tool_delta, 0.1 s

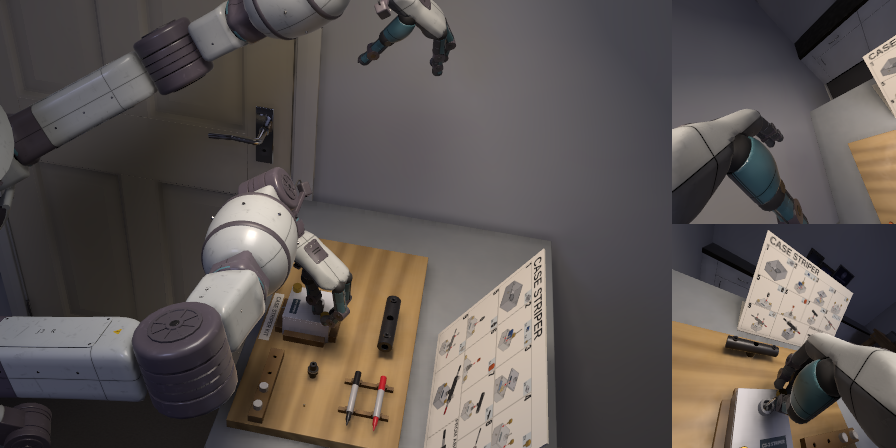R 45 1061 1057, 3 100 -2, 78 -4 -62, 8, tips 21 43 153, 34 71 155, 9 72 154. L 166 680 1333, -21 93 30, -97 -16 -21, 119, tips 21 14 152, 30 -130 154, 6 -130 154. Base. Camera 1157, 4 63 78, 100 -6 0

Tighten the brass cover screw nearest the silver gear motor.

R499501498500501483502t500499500i500501500m500501500 L501500500t500500500 B500500500
